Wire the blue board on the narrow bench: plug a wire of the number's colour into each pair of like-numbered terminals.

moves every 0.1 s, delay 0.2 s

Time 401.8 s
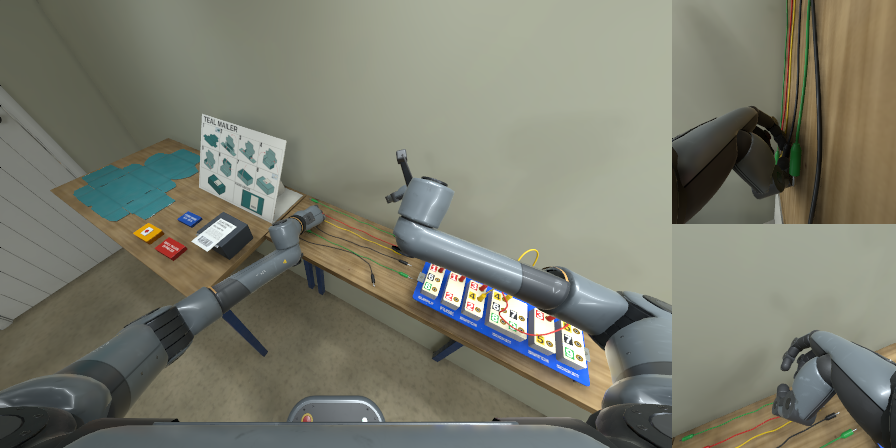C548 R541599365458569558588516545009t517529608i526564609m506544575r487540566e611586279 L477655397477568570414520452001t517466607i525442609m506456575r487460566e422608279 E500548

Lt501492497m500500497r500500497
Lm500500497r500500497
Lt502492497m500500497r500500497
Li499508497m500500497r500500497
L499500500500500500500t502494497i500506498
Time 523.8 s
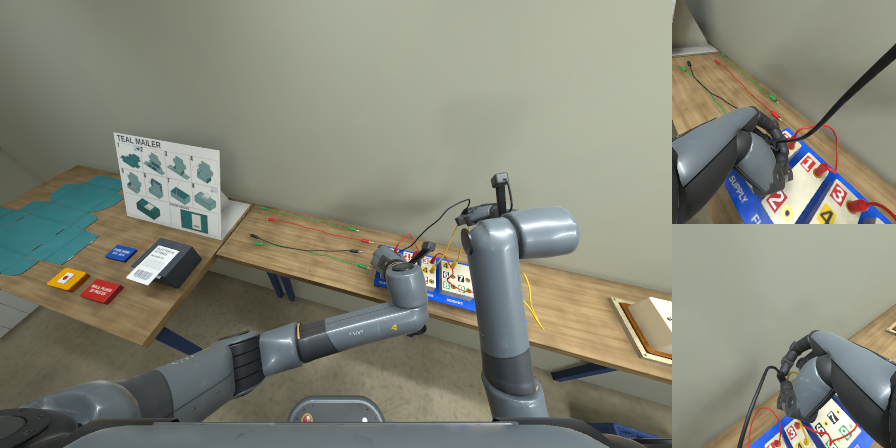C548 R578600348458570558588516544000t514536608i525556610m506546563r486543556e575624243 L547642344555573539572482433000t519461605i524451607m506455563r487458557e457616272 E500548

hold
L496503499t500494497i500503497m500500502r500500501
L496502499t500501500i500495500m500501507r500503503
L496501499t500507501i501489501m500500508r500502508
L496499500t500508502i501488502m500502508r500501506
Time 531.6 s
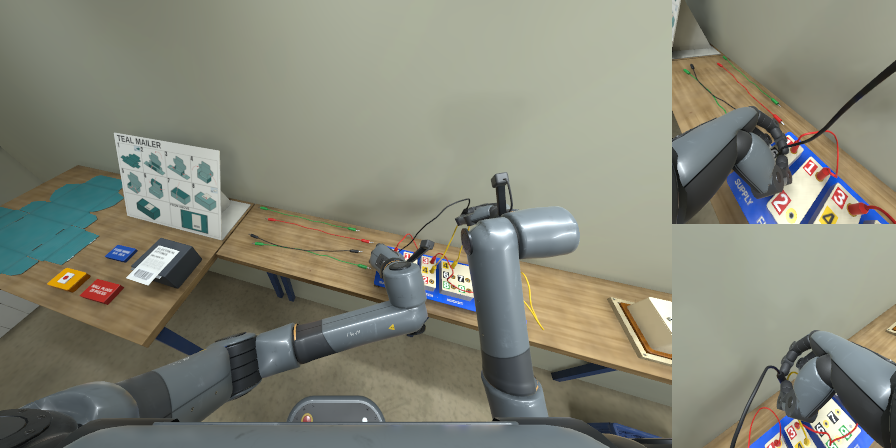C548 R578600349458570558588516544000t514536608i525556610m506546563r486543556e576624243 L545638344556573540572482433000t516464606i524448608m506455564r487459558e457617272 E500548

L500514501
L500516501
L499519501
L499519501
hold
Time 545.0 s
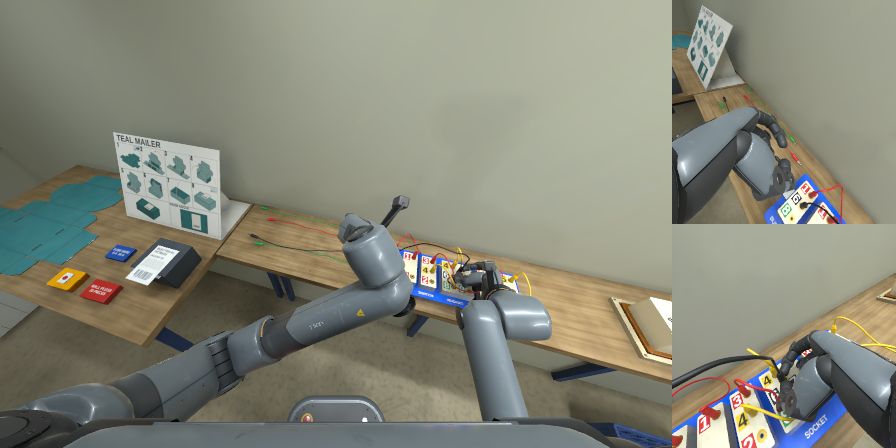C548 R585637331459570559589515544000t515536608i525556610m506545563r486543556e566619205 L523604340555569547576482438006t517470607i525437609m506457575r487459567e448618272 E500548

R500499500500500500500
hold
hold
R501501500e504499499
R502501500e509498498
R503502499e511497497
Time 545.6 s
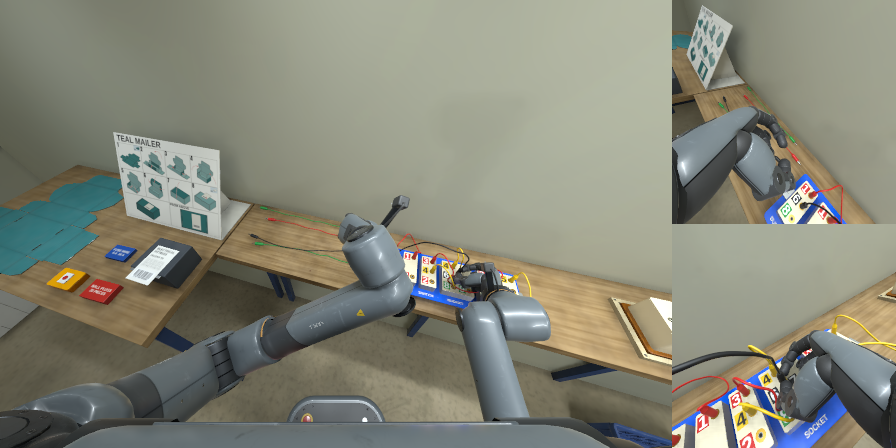C548 R585638331459570559588515544000t515536608i525556610m506545563r486543556e567618205 L523604340555569547576482438006t517470607i525437609m506457575r487459567e448618272 E500548

R503502499e511497497
R501502500e507498498
R500502500
R500502500
R500502500
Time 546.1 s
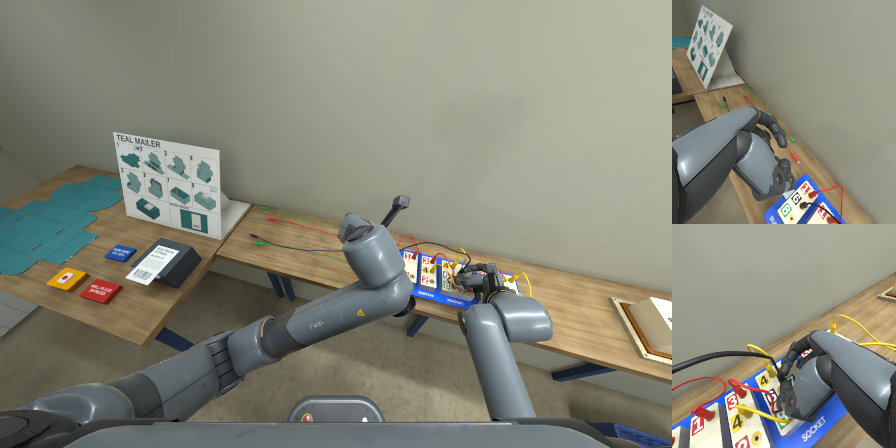C548 R586638331459570558588515544000t515536608i525556610m506545563r486543556e572617204 L523604340555569547576482438006t517470607i525437609m506457575r487459567e448618272 E500548

R500502500
R500502500
hold
R500501500
R500502500
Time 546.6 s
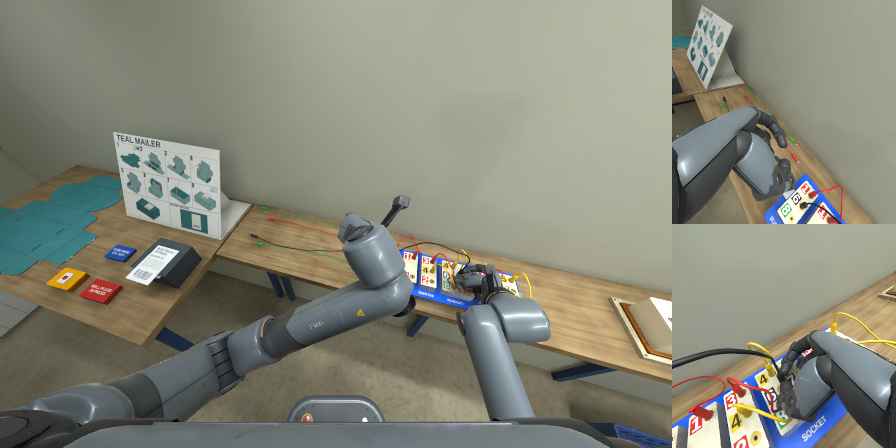C548 R586640331459570558588515544000t515536608i525556610m506545563r486543556e572617204 L523604340555569547576482438006t517470607i525437609m506457575r487459567e448618272 E500548

hold
R499501500
R499501500
R500502500
hold
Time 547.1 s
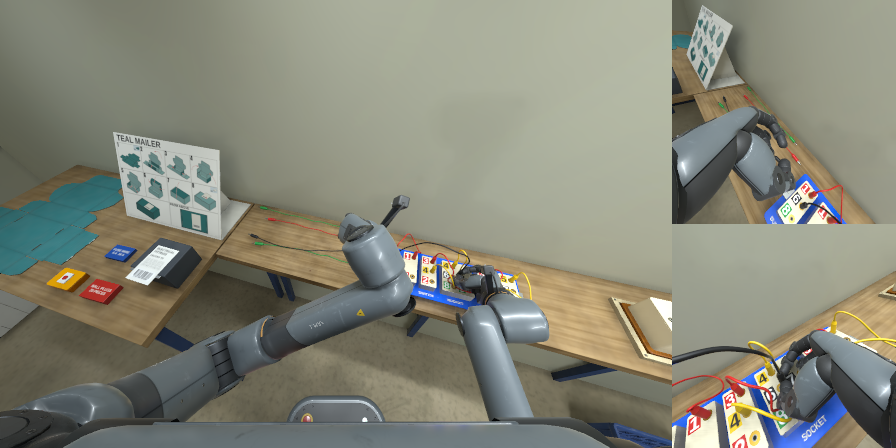C548 R586640331459570558588515544000t515536608i525556610m506545563r486543556e571617204 L523604340555569547576482438006t517470607i525437609m506457575r487459567e448618272 E500548

R500500500t505516491i499485490
R500500500t505518490i499483489
hold
hold
Ri499483488
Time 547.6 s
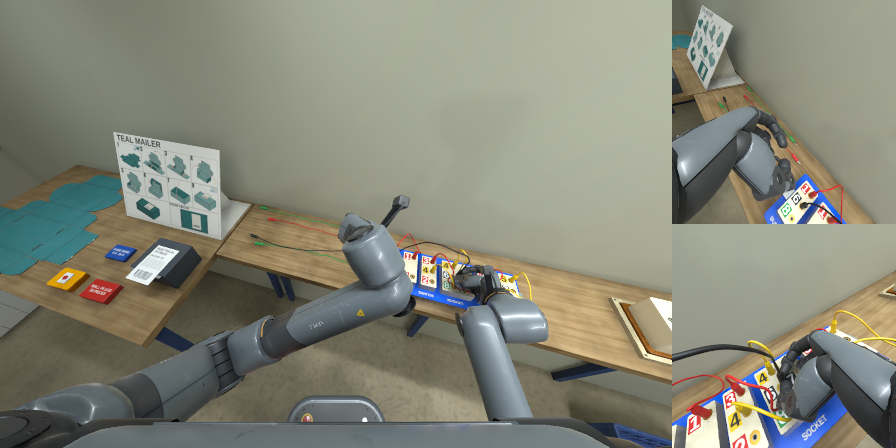C548 R586640331459570559588515544000t515536608i525556610m506545563r486543556e571617204 L523604340555569547576482438006t517470607i525437609m506457575r487459567e448618272 E500548

hold
Rt505517491i499484489
R500499500t505514492i499486491
R500497500
R499497502
R498498504
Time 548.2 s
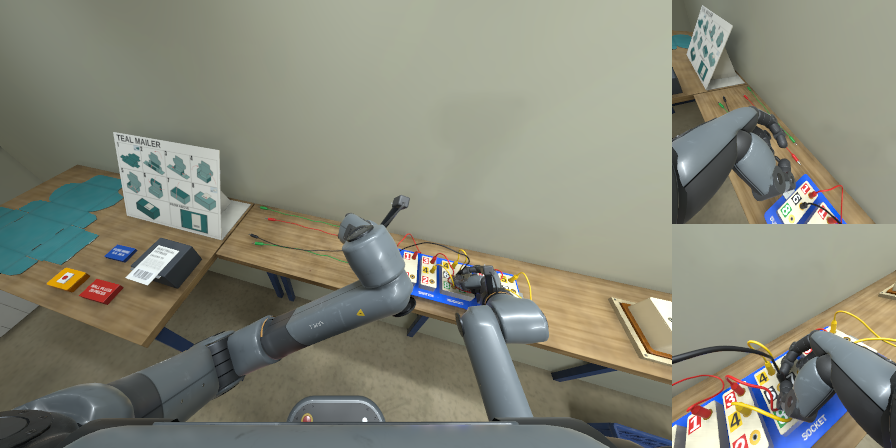C548 R586640331459570558588515544000t515535608i525555610m506545563r486543556e571617204 L523604340555569547576482438006t517470607i525437609m506457575r487459567e448618272 E500548

R498500503
R499502501
R500502500
R500502500
hold
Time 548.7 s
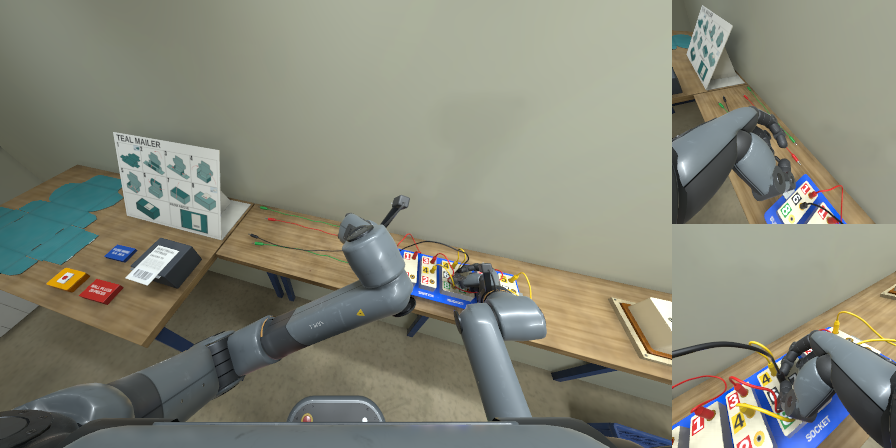C548 R586640332459570558588515544000t515535608i525555610m506545563r486543556e571617205 L523604340555569547576482438006t517470607i525437609m506457575r487459567e449618272 E500548

R500501500
hold
hold
R500501500
hold
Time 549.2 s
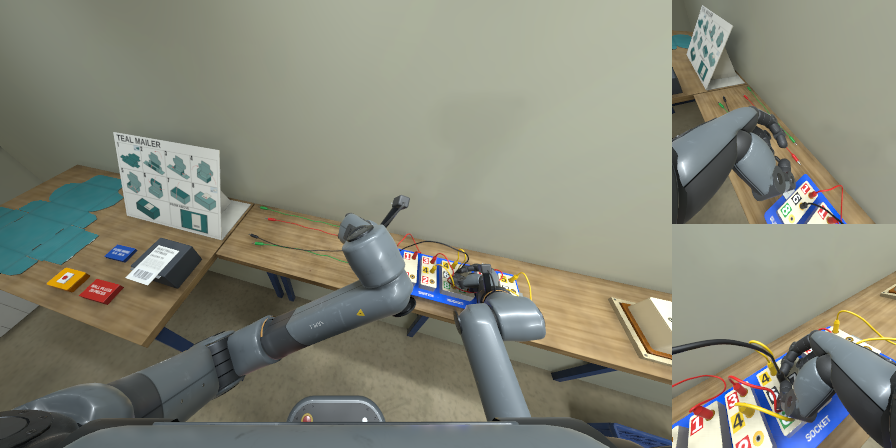C548 R586640332459570559588515544000t515535608i525555610m506545563r486543556e571618205 L523604340555569547576482438006t517470607i525437609m506457575r487459567e449618272 E500548

R500499500t505517491i499484489
R500497500t505520489i499482487
R499497501t505517491i499484489m500500499
Rt504514492i499486491
R499501500e505498499
R499503500e508497498
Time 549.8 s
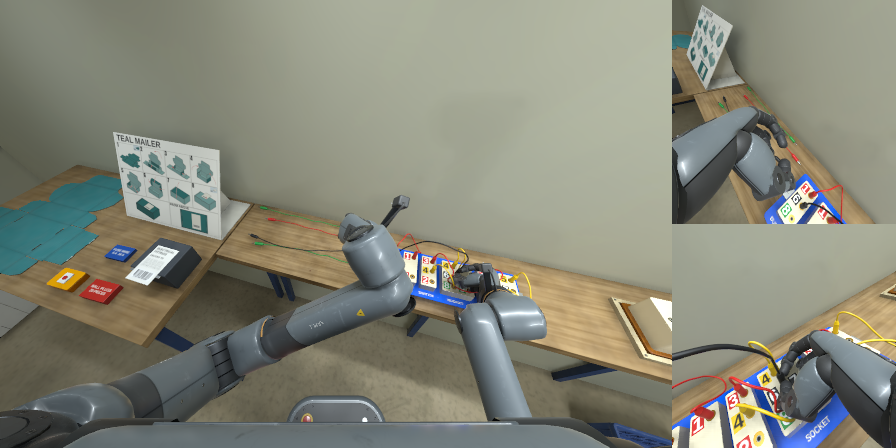C548 R585640332459570558588515544000t515536608i525555610m506545563r486543556e571618205 L523604340555569547576482438006t517470607i525437609m506457575r487459567e448618272 E500548

R500503499
R500502500
hold
R500501500t505515492m500500501
Rt505516492i499485490
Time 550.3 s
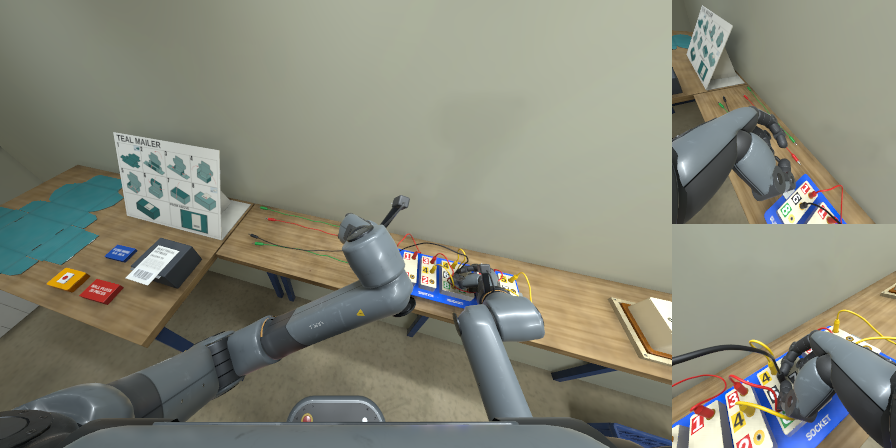C548 R585641332459570559588515544000t515535608i525555610m506545562r486543556e573617204 L523604340555569547576482438006t517470607i525437609m506457575r487459567e448618272 E500548

hold
Rt505518490i499483488
Rt506522487i499480485
Rt505519489i499482487m500500499
R500501500t505517491i499484489
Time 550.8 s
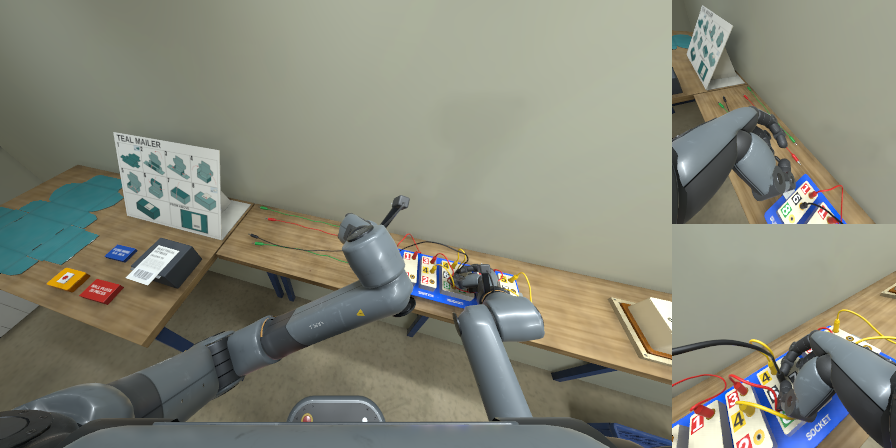C548 R585641332459570559588515544000t515535608i525555610m506545563r486543556e573617204 L523604340555569547576482438006t517470607i525437609m506457575r487459567e448618272 E500548

R500502500t506520489i499482487
Rt506522487i499480485
Rt506524485i498478483m500500501
Rt507527482i498476480
Rt507528481i498475479
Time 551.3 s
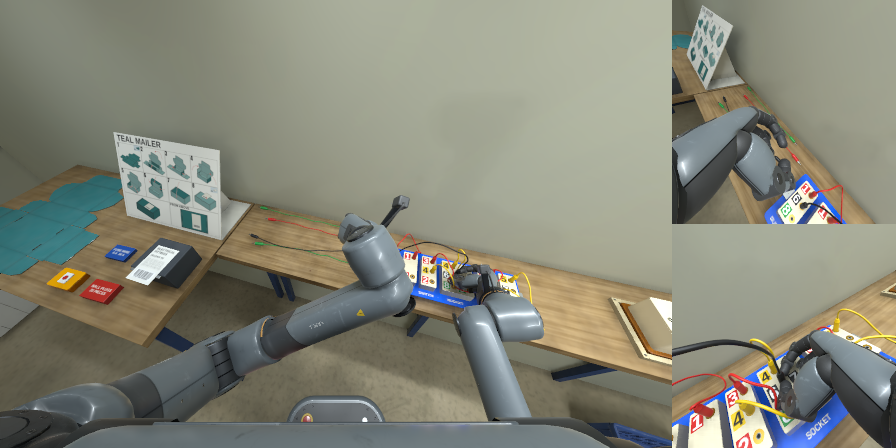C548 R585641332459570559588515544000t515536608i525555610m506545562r486543556e573617204 L523604340555569547576482438006t517470607i525437609m506457575r487459567e449618272 E500548

hold
R501501501
R501502501
R502503501
hold
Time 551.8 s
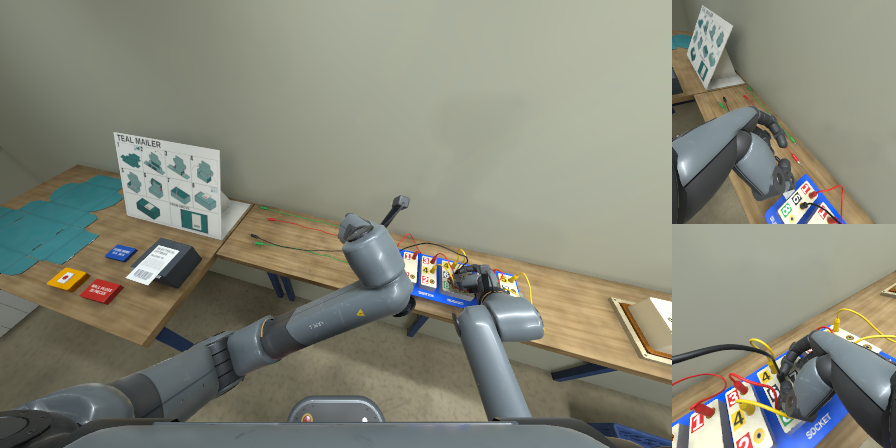C548 R585641332459570559588515544000t514536608i525555610m506545563r486543556e573617204 L523604340555569547576482438006t517470607i525437609m506457575r487459567e449618272 E500548

R502504501
R502505501
R502505501
R501505501
R501506501
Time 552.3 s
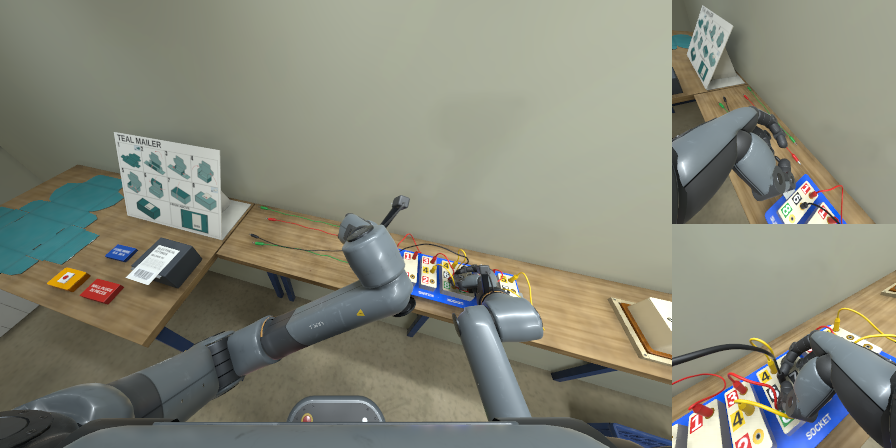C548 R586642332459570559588515544000t513536609i525555610m506545563r486543556e573617205 L523604340555569547576481438006t517470607i525437609m506457575r487459567e449618272 E500548

R501506501
hold
Rt510529480i498475479
hold
hold
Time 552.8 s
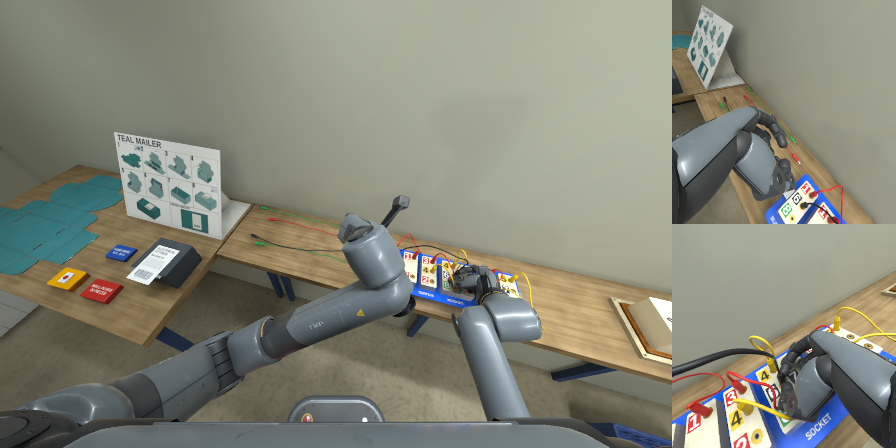C548 R586642333459570559588515544000t512535609i525554610m506545563r486543556e573617205 L523604340555569547576481438006t517470607i525437609m506457575r487459567e449618272 E500548

R501504501t510528481i498476480
R501502501t508519488i499486488m500499504r500499504
R501500501t506504496i500500496m500499508r500496505
R501497501t505496498i501508499m500501508r500499507
R499490502t505495498i501508499m500500506r500499506
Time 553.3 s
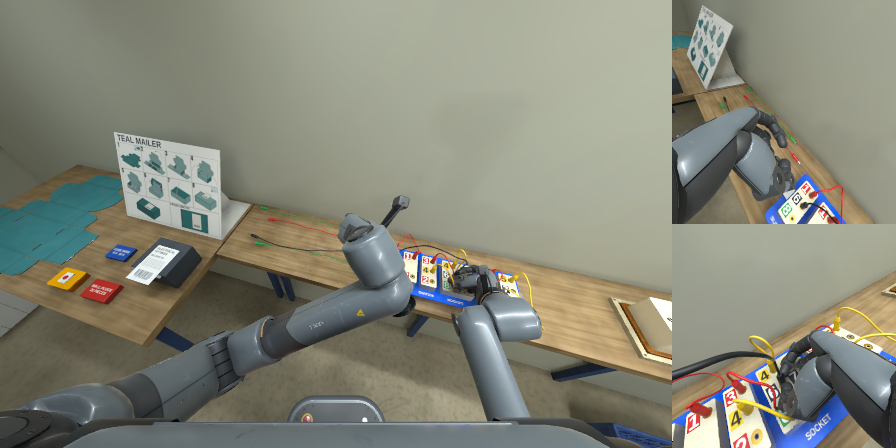C548 R586642332459570558588515544000t512535609i525554610m506545564r486542557e573617205 L523604340555569547576482438006t517470607i525437609m506457575r487459567e449618272 E500548

R497485503t503495500i501507501m500500504r500500506
R497489502t500498500i500502500m500499503r500500505
Rr500500503
Rt499500500i500499500
Rt500504500i500498500
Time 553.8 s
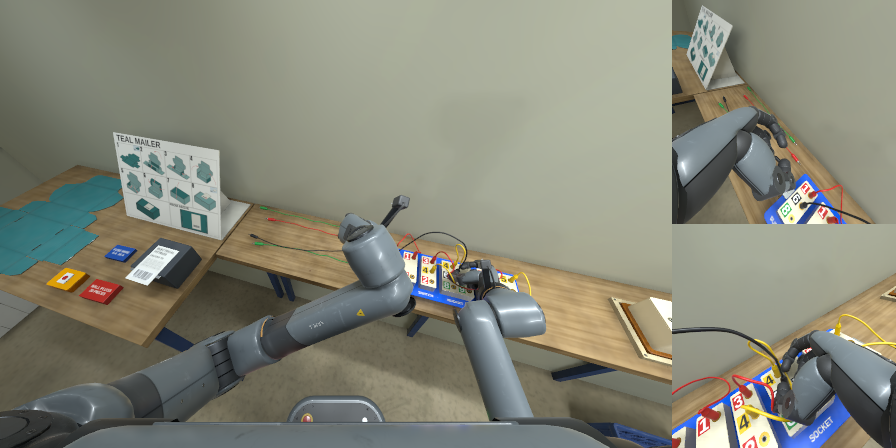C548 R585638333459570558588515544006t518531607i525563609m506544574r487540566e573618206 L523604340555569547576482438006t517470607i525437609m506457575r487459567e448618272 E500548

Rt500505500i500496500
Ri500495500
R500500500i500495500
Rt500502500i500495500
Rt500499500i500501500
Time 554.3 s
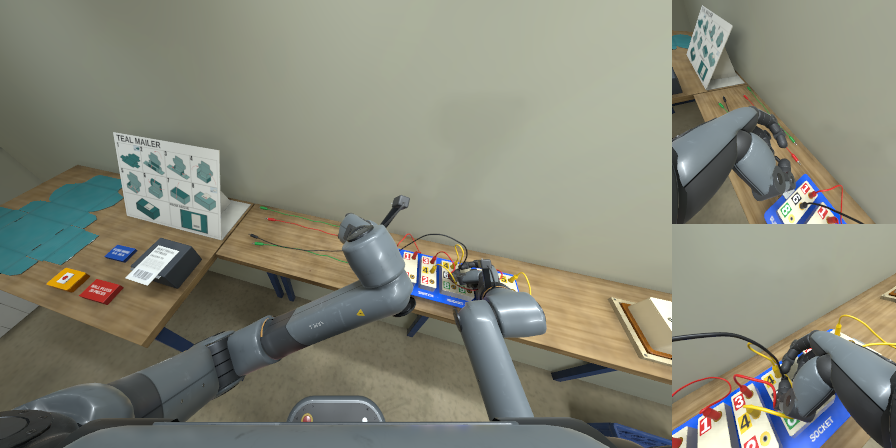C548 R584638333459570558588515544000t517535607i525559609m506544575r487540567e573618206 L523604340555569547576482438006t517470607i525437609m506457575r487459567e448618272 E500548

Rt501502499i500497498m500500499r500500499
Rt501506497i500493496m500500497r500500497
Rt501509496i499490495
R500501500m500500497r500500497
Rm500500497r500500497
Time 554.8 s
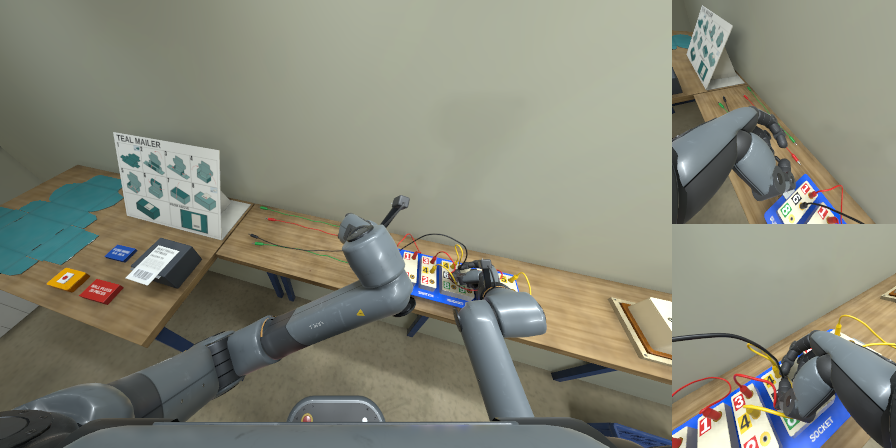C548 R585638333459570558588515544000t517535607i525556609m506544574r487540566e573618206 L523604340555569547576482438006t517470607i525437609m506457575r487459567e448618272 E500548

R500502500t502510496i499490494m500500497r500500497
R500503501i499489494m500500497r500500497
R500505501m500500497r500500497
R500506500t503510496m500500497
R500508500m500500497r500501497
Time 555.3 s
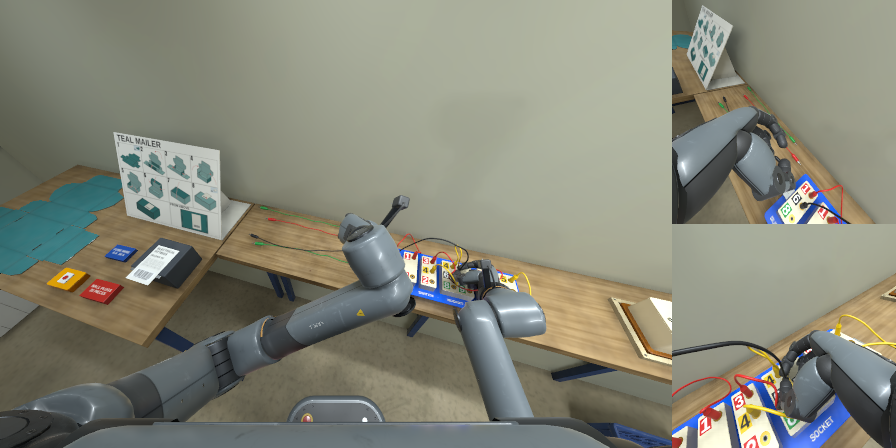C548 R585638333459570559588515544000t516536607i525555609m506544569r487540561e573618206 L523604340555569547576482438006t517470607i525437609m506457575r487459567e449618272 E500548

R500509501
R501509501t503511495m500501498
Rm500501498r500501499
hold
hold
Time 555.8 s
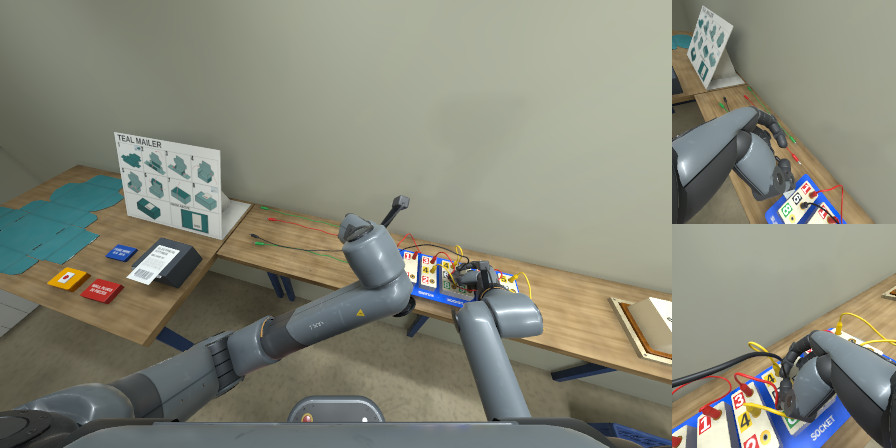C548 R585639334459569559588515544000t516536607i525554608m506544565r487541557e573618206 L523604340555569547576482438006t517470607i525437609m506457575r487459567e449618272 E500548

R500510501
R499513501
R499516500
R500518500
hold
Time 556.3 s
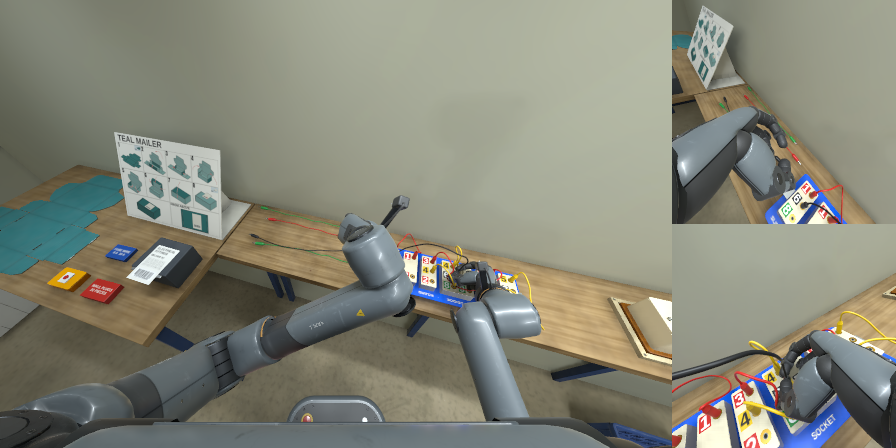C548 R584640334459569559588514544000t516536606i525553608m506545563r487542557e573618206 L523604340555569547576482438006t517470607i525437609m506457575r487459567e449618272 E500548

R501515500
hold
hold
hold
hold
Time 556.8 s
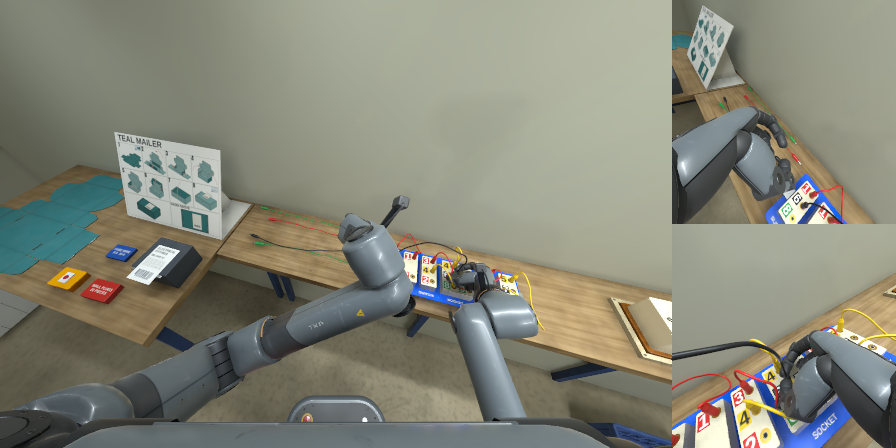C548 R584641334459569559588514545000t517536606i525554607m506545563r487542557e572618206 L523604340555569547576482438006t517470607i525437609m506457575r487459567e449618272 E500548

R501506499e503499499
R501499499t502510497r500501500
R501499500t502506498i500495497m500500502r500500502
Rt501499500i500503500m500500506r500499505
Rt501494501i501509501m500498509r500499505
R500500500t501493501i501509501m500499508r500499506
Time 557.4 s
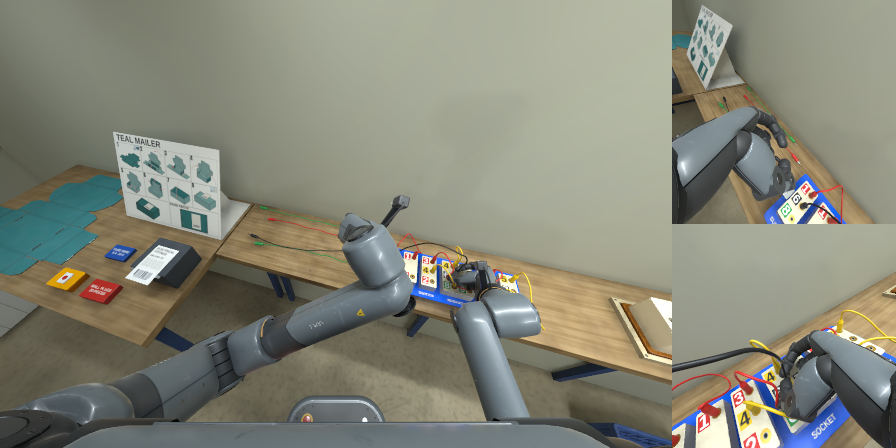C548 R584640333459570558588515544000t516536607i525553608m506545564r487542557e573618205 L523604340555569547576482438006t517470607i525437609m506457575r487459567e448618271 E500548

Rt501494501i501508501m500500506r500499505
Rt500498500i500503500r500499504
hold
Ri500499500
hold
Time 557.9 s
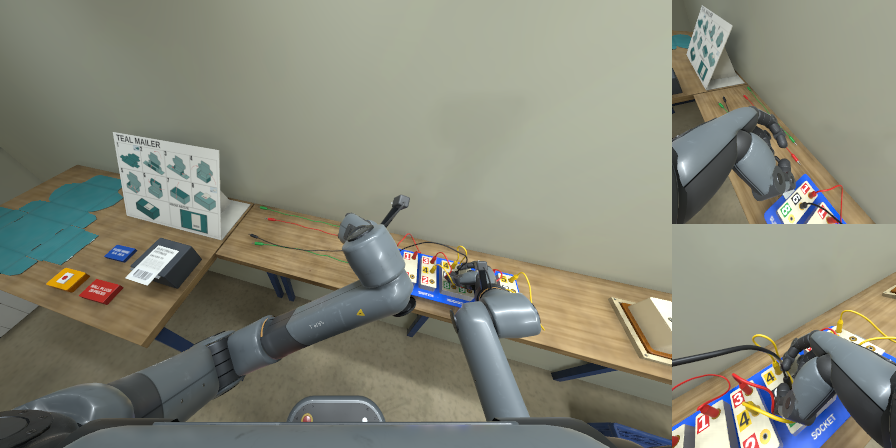C548 R584640333459570558588515544008t517530607i525564609m506544575r487540566e573618206 L523604340555569547576482438006t517470607i525437609m506457575r487459567e449618272 E500548

R501500499 L499500500
R504498494 L496499502500503503500
R508493488500501500500 L491498503500505507500
R510482484500506500500 L485497505500508511500
R510471482500512500500e497495490 L480496507500511514500
R507459485500518500500e501499499 L477495508500513516500
R504454490500521499500e491509513 L476495508500513517500
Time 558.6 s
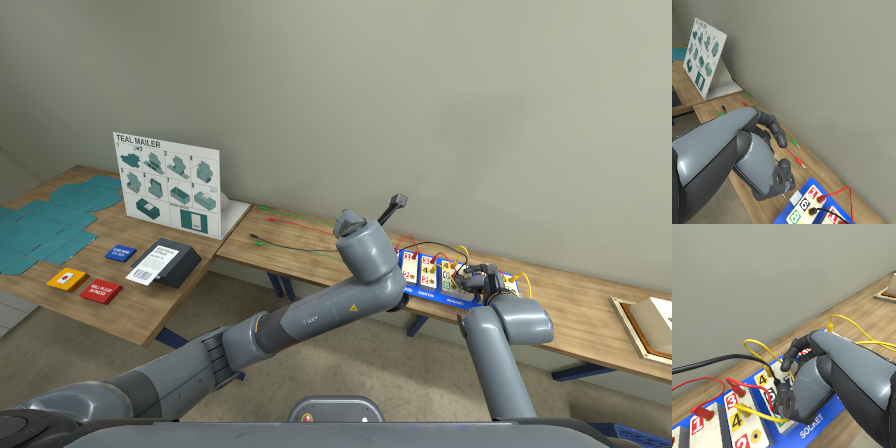C548 R587636329461570560590515541007t517530607i525563609m506544575r487540566e572616202 L519603341552574543573489432006t517470607i525437609m506457575r487459567e445616274 E500548

R500464497501516499500e451519528 L482496507500510513500
R497482500500508500500e427517532 L489498505500507508500
Re449507521 L492498503500505506500
L493499502500504505500
L495498502500504505500
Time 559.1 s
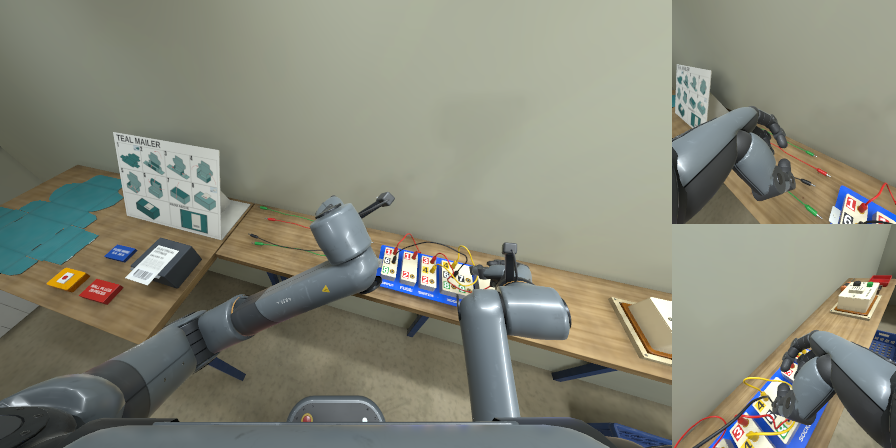C548 R590618325479570568598515515007t517530607i525563609m506544575r487540566e555621209 L509602344539585534559505419006t517470607i525437609m506457575r487459567e435612279 E500548

L495498502500504505500
L493499502500504505500
L494500502500502503500
hold
hold
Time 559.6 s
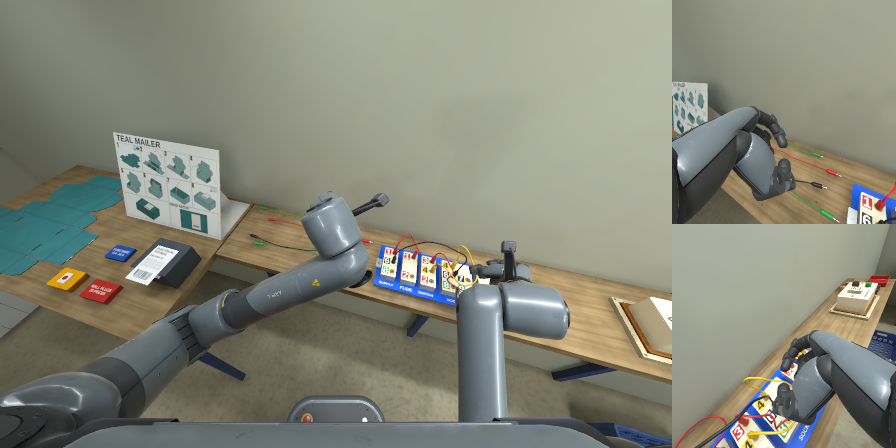C548 R589618325479570568598515515007t517530607i525563609m506544575r487540566e550621211 L505601345533589531552510415006t517470607i525437609m506457575r487459567e431610280 E500548

hold
hold
R496494503500504500500t500498500i500502500e505502506 L498500500t500502500i500498500
R492487505500508500500e511505513 L495500501500499499500
R488479509500513500500e515509527 L493500501500498499500
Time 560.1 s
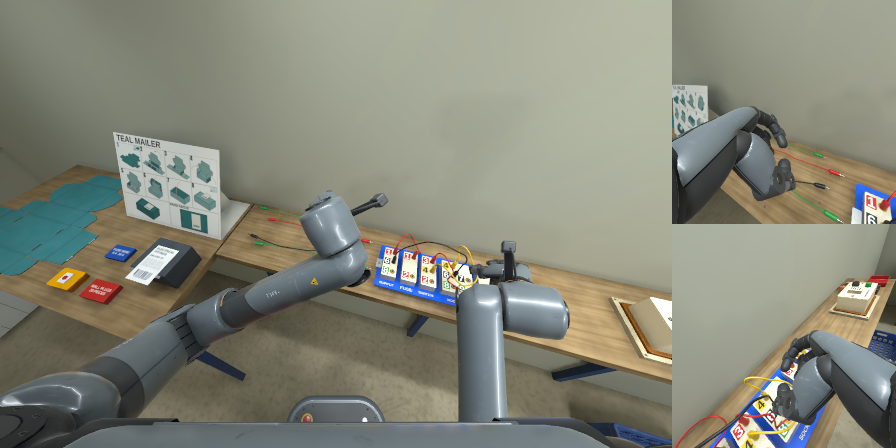C548 R589618325479570568598515515007t517530607i525563609m506544575r487540566e550621211 L505601346533589531551510415006t517470607i525437609m506457575r487459567e431610281 E500548

R484472513500518500500e518512545 L492500501500497498500
R478463517499522498500e512512569 L490500502501497498500
R473459520496522496500e497506584 L488500503501496498500
R469465522491512493500e492498580 L485499503500495497500
R467475521485499489500 L484499503500495496500
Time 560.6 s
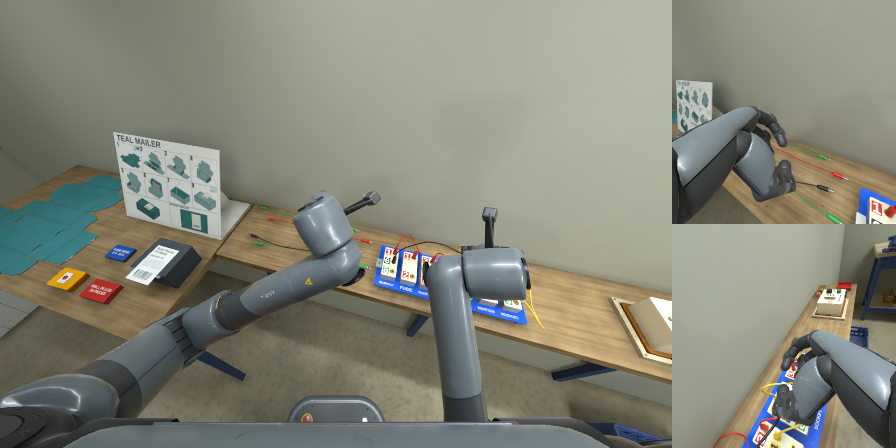C548 R583606330499570571598514488010t517528607i526565609m506544575r487540566e557626230 L501601346534588532554510417009t517472607i526435609m506457575r487459567e429611279 E500548

R472486516483489488500 L483499502501495496500
R478494512483485489500e495494523 L482498502501494496500e489501491
R480498510483483490500e490495514 L481499501501494496500
R479499511483482490500e490495513 L479499503501493495500
R478499512483482489500e492495513 L477500504501493495500
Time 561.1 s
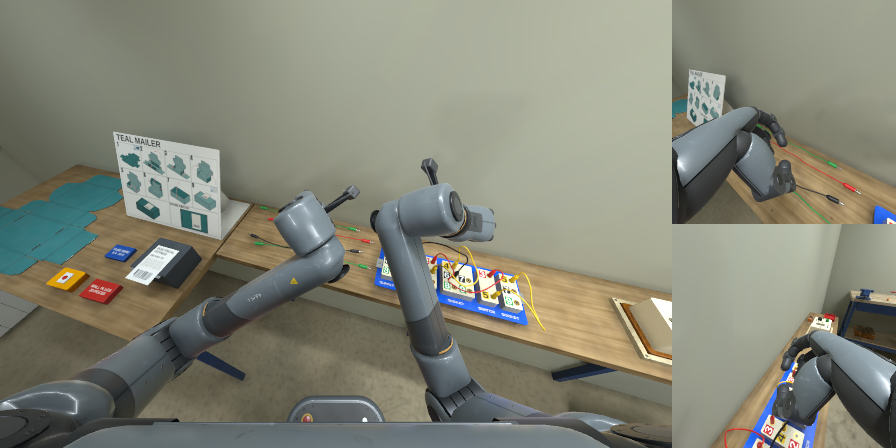C548 R568595338513584553599491489010t517528607i526565609m506544575r487540566e554623258 L493601347536586536563506422009t517472607i526435609m506457575r487459567e425612274 E500548

R478500512483482489500e492495513 L477499504501493495500
R479500511483482490500e492495513 L478499503501493495500
R480499511483482490500e492494513 L478499503501493495500
R479499511483482490500e492493513 L478499503501493495500
R479500511483483490500e492493512 L478500503500493495500
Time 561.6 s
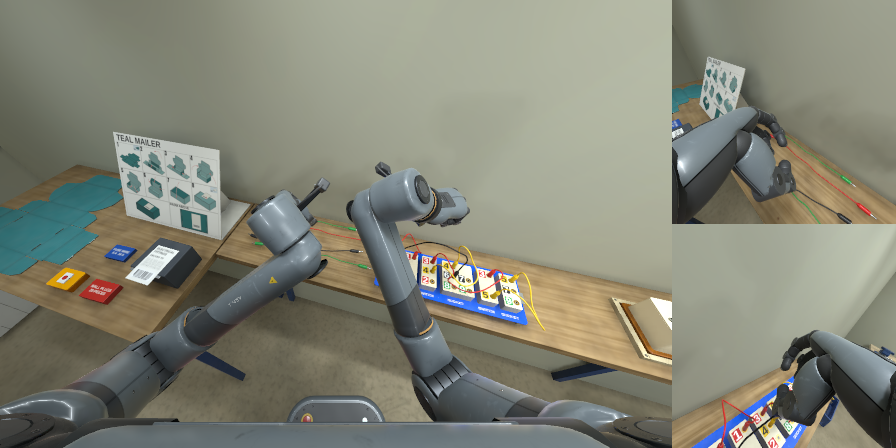C548 R557595343518594529593474528010t517528607i526565609m506544575r487540566e549621265 L481600349539581543572501431009t517472607i526435609m506457575r487459567e420614268 E500548

R479501510484483490500e492493512 L478500504501492495500
R479501511484482490500e492493512 L478499504501493496500
R478501511483482490500e492492512 L478499503501493496500
R478501510483483490500e492491512 L479498503501493495500
R477505511483483490500 L479499503501493495500
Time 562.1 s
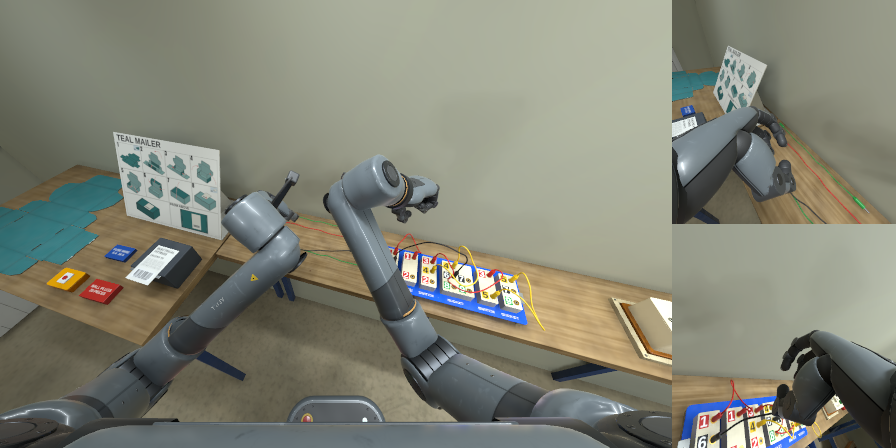C548 R546596348531595507572472564010t517528607i526565609m506544575r487540566e545617272 L469599351541577549581495441009t517472607i526435609m506457575r487459567e417615262 E500548

R475512512484483490500 L481499503501494496500
R472528514487485491500e506497508 L483500503501494496500
R472543514490489494500e517499509 L485499502500495497500
R476553513494494497500e518500506 L487499502500495497500
R480555511e511502501 L489500502500496497500
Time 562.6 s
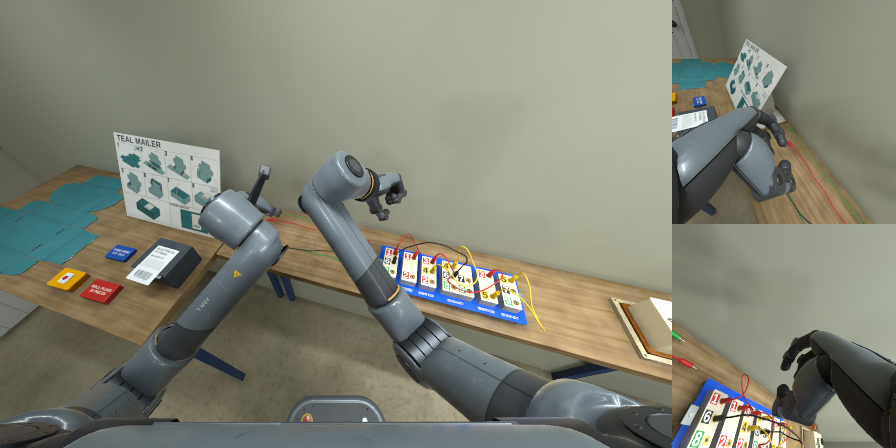C548 R533601354549587493543483589010t517528607i526565609m506544575r487540566e543613278 L459599353541572556586489451009t517472607i526435609m506457575r487459567e416616257 E500548

R483553509e503503496 L490500501501497498500
R485546508e500501498 L491499501501497498500
R488535506e503499502 L492499501
R492523504e502499503 L495500501500498499500
R497512502 L498500500
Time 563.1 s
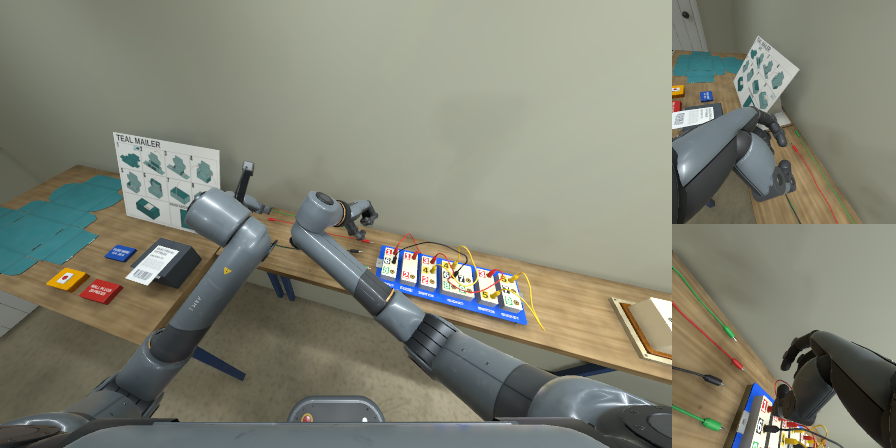C548 R522628359553584490538487592010t517528607i526565609m506544575r487540566e547613279 L452598354540570559589485457009t517472607i526435609m506457575r487459567e416617255 E500548

hold
R500500500
hold
R500500500
R500504500500499497500
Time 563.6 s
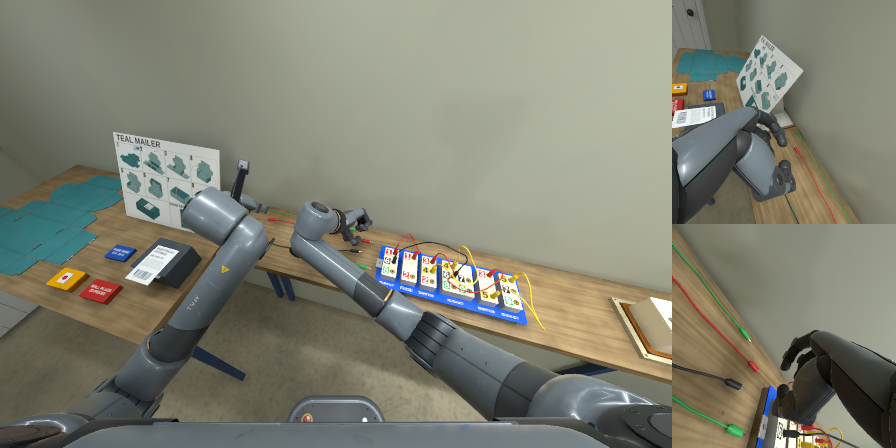C548 R520635361552585491538487592010t517528607i526565609m506544575r487540566e548613280 L451598354540570560590484458009t517472607i526435609m506457575r487459567e416617255 E500548

R499509500500498494500
R498517500499497490500
R496524499498497487500
R497531499498497486500e496495507
R498533500499497488500e497494508
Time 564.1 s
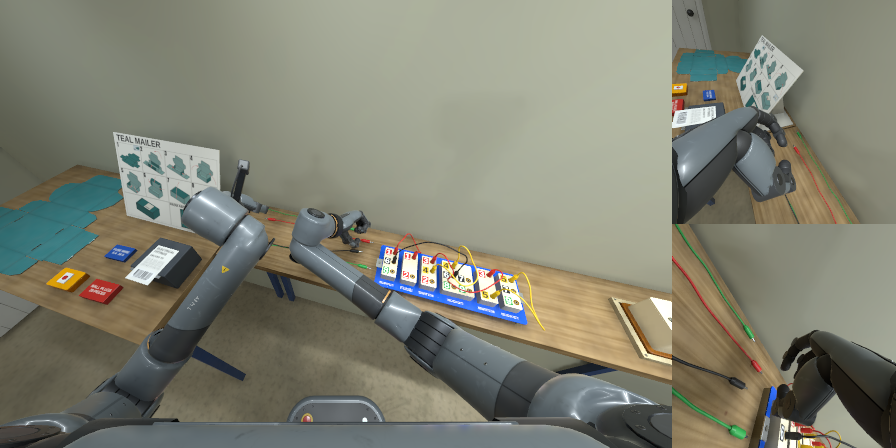C548 R519639361559580492534484593010t517528607i526565609m506544575r487540566e547613280 L451598354540570560590484458009t517472607i526435609m506457575r487459567e416617255 E500548

R500528500499498493500e498495506
R500520500e499496505 L500500500
R500509500e501498503
R500503500500500500500
hold
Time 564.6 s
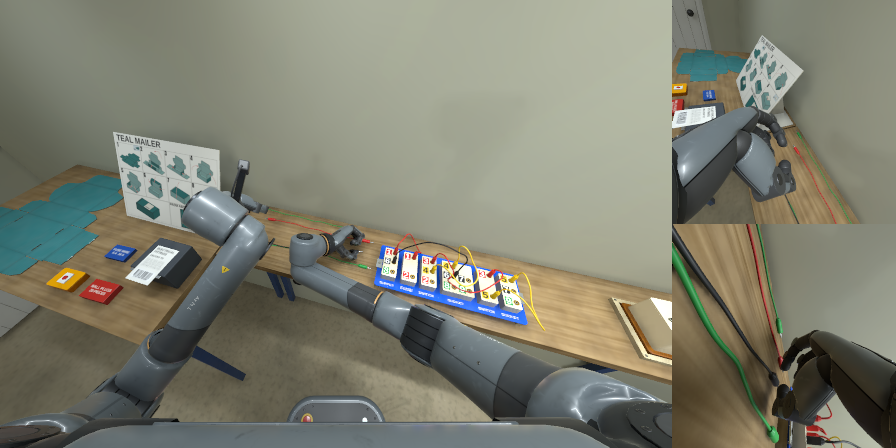C548 R519653360573568493527481594010t517528607i526565609m506544575r487540566e545610283 L451598354540570560590484458009t517472607i526435609m506457575r487459567e416617254 E500548

hold
hold
R500501499
R500503499
R500504500
R500503500
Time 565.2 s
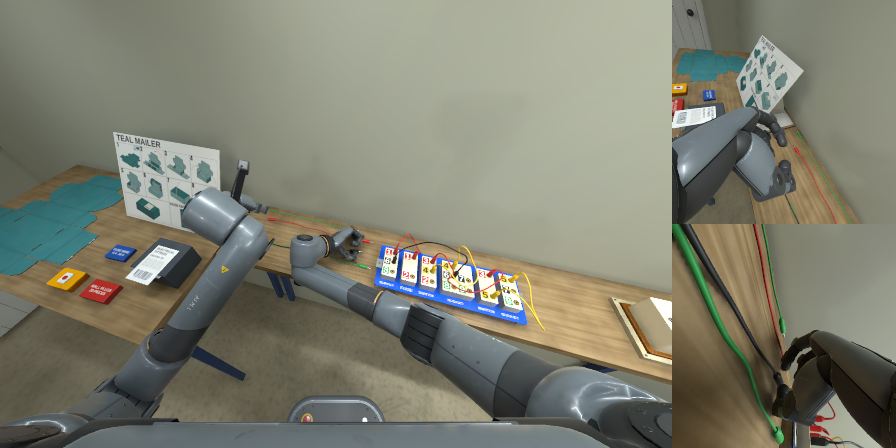C548 R519654360573568493527481594010t517528607i526565609m506544575r487540566e545610284 L451598354540570560590484458009t517472607i526435609m506457575r487459567e416617254 E500548

R500503500
R500504500t501503500i500497500
Rt501505500i500495500
hold
Ri500495500
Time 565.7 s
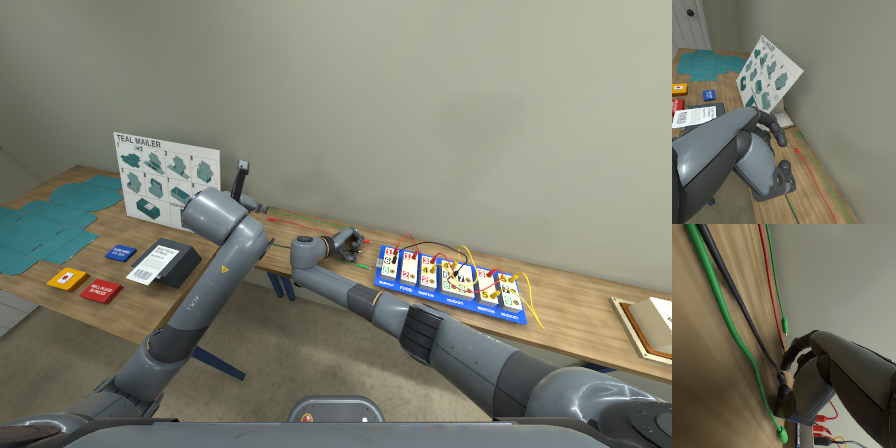C548 R519655361573568493527480594010t516528607i526565609m506544575r487540566e544610284 L451598354540570560590484458009t517472607i526435609m506457575r487459567e416617255 E500548

Ri499495500 L500500501
Ri499495500
Rt500501501i500494500
Rt500502500
Rt500503500i499494499
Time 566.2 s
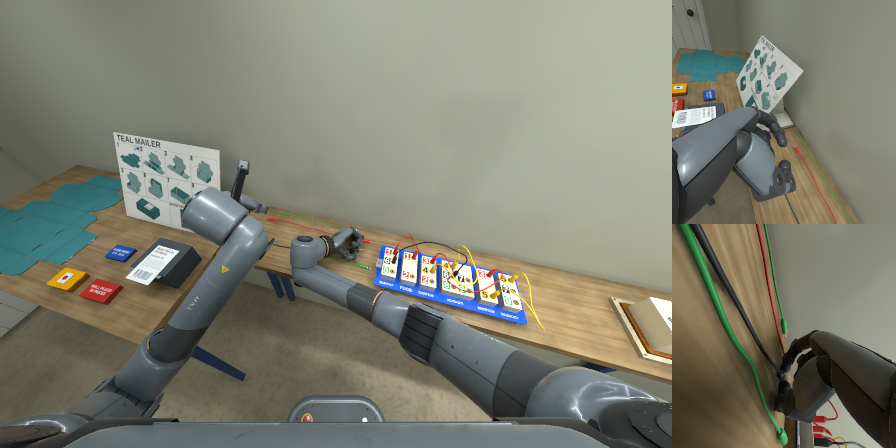C548 R519655361573568493528480594003t517533607i525562609m506544575r487540566e544610284 L451598354540570560590484458009t517472607i526435609m506457575r487459567e416617255 E500548

R501504498t500503500i500494499
R501503498t500503500
Rt500500499i500498499
R501504499t501503498i500495497m500500498r500500498
Rt501507496i499492495m500500497r500500497
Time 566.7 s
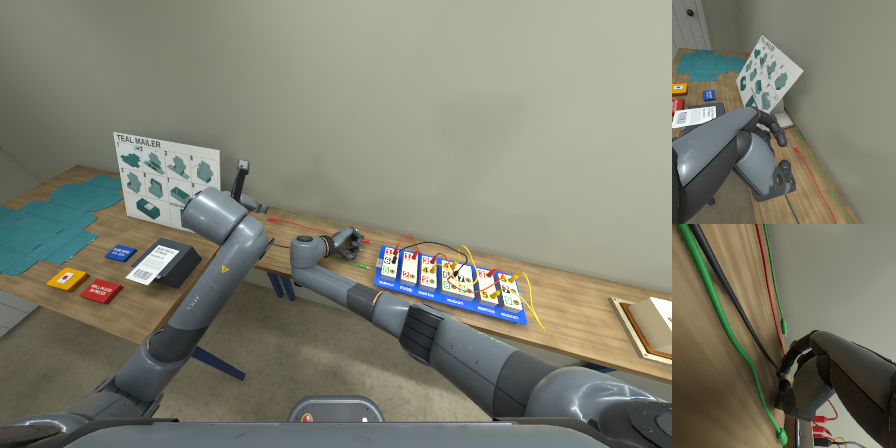C548 R519655361573568493527480594000t517536608i525558609m506544575r487540566e545610284 L451598354540570560590484458009t517472607i526435609m506457575r487459567e416617255 E500548

Rm500500497
Rt501507497i499491496m500500497r500500497
Rm500500497r500500497
Rm500500497r500500497
Rm500500497r500500497
